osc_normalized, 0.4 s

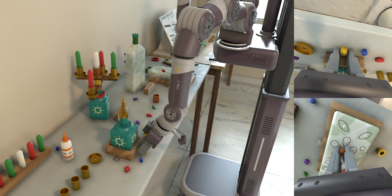R 355 -101 79, 2 0 -100, -50 87 0, 15. L 288 550 19, 50 0 -87, 0 100 1, 23. Base. Camera -3 1253 659, 32 -81 -49, -92 -38 2

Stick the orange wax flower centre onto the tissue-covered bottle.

[0.000, 0.000, 0.000, 0.000, 0.000, 0.000, 0.79, 0.000, -0.008, 0.004, 0.000, 0.000, 0.000, 0.51, 0.000, 0.000, 0.000]
